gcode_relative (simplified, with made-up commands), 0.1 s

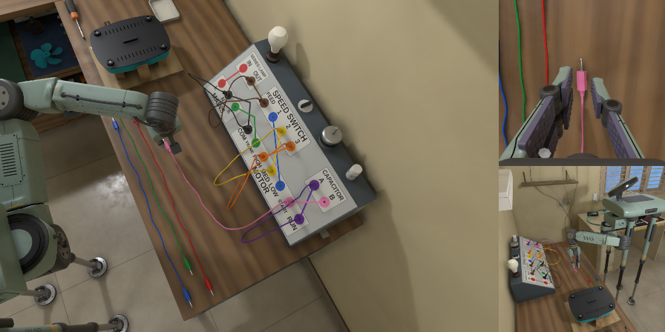R 610 210 65, -1 24 -97, 100 5 0, 21. Base. Camera 531 -303 1008, 26 31 -91, 88 -46 10

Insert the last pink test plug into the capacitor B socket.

G91 G1 X0.5 Y-0.6 Z-8.9 A0.1 B0.1 C0.5 S21.0
